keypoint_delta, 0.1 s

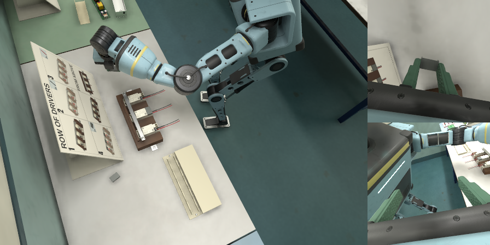R 21 657 1025, 50 35 -79, -86 10 -50, 110. L -208 927 676, -1 98 18, 100 1 2, 32. Base. Camera 1005, 8 90 43, 100 -9 0

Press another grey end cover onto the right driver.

R500500499 L528483482454500505519500493 B500500500
